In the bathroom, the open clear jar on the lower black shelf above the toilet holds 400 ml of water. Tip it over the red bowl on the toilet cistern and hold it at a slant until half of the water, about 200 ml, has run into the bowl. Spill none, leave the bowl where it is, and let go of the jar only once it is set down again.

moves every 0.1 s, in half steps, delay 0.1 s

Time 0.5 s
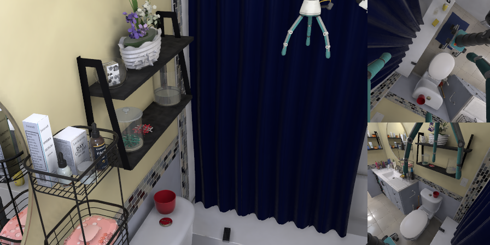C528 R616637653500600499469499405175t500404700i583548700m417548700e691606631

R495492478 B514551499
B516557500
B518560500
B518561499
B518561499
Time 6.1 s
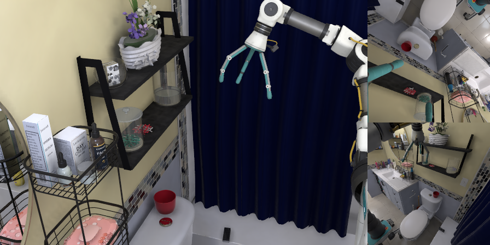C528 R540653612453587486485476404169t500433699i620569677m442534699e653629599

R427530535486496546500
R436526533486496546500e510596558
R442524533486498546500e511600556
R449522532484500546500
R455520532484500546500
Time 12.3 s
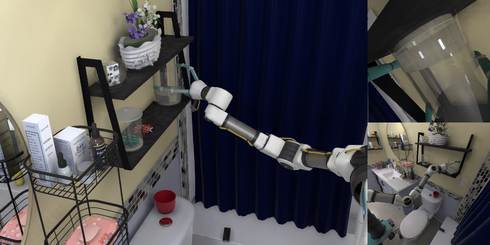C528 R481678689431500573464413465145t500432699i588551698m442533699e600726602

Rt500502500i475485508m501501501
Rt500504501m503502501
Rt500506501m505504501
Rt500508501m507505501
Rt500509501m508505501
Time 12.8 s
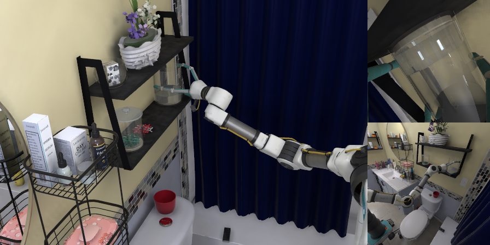C528 R482678689431500573464414465145t500432700i586550699m440533700e600726602

hold
hold
hold
hold
hold
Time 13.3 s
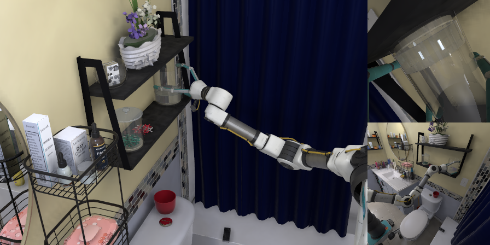C528 R482678689431500573464413465144t500433700i587551699m442535700e600726602

hold
Rt500499499i496497500m501497498
Rm501496498
Rt500499499i495496501m501496497
Ri494496502m500498499
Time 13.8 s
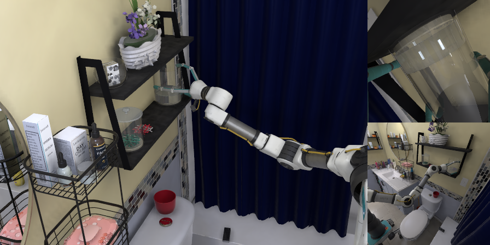C528 R482678689431500573464413465145t500432699i588551696m442532699e600726602

Rt500501500i495496502m499502501
Rt500502501i495497501
Rt500503502
hold
hold
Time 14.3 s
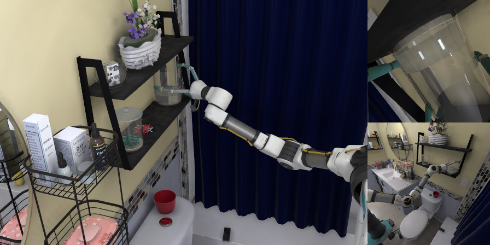C528 R482678689431500573464413466146t500433700i589552695m441533699e600726602

hold
hold
hold
hold
R505494497
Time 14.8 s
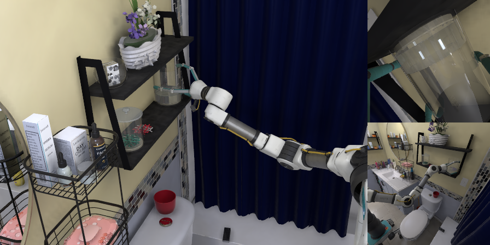C528 R482678689431500573464413466146t500433701i589552695m442533699e600726602

hold
hold
Rt500500498i515509492
Rt500500497i523514486
Rt500500496i523514485
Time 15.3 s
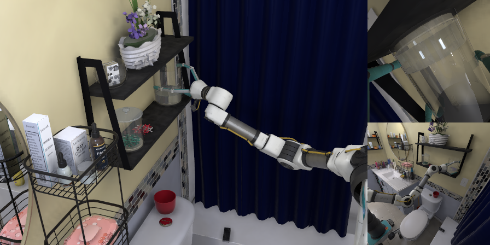C528 R482677689431500573464413466155t500433699i602559688m442533699e601726602

Rt500499500i511506493
Ri500500501
Rt500500502i496497504
Ri496497504
hold
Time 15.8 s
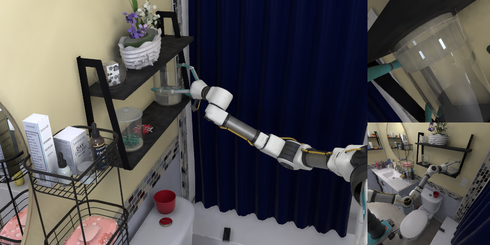C528 R482677689431500573464413466162t500433699i610563684m442533699e600726602

Ri499499502
hold
hold
Ri499500500
R500496498
R496496501
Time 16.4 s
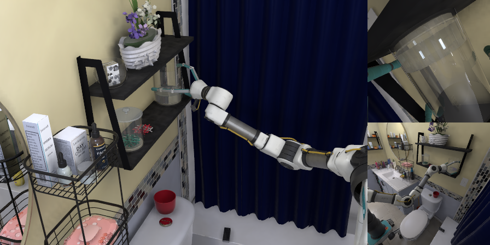C528 R482677689431500573464413466160t500433699i608562686m442533699e600726602

R490496506500498498500
hold
Rt500500501
R500496498
hold
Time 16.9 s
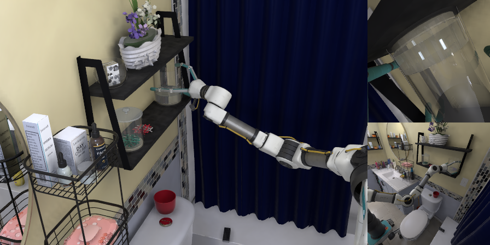C528 R480678690431500572464414465160t500432700i608562686m442533699e599725602

hold
R503496497
Ri486492509
Ri480488511
Ri477486512
Ri476486510
Ri475486509
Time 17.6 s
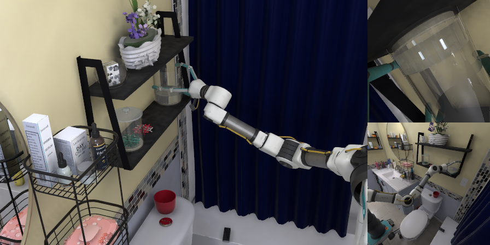C528 R480677690431500572464414465146t500432700i590551696m442533699e599725602

Rt500502499i475486508
Rt500504499i475485508m502502501
Rt500506499m504504501
Rt500508500m506505502
Rt500509501m508506501
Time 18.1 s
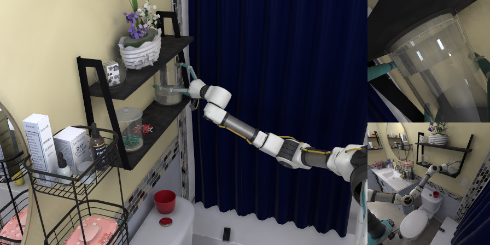C528 R480677690431500572463414465145t500432698i585550698m440533700e599725602

Rt500509502m510506501
hold
hold
hold
R506480491
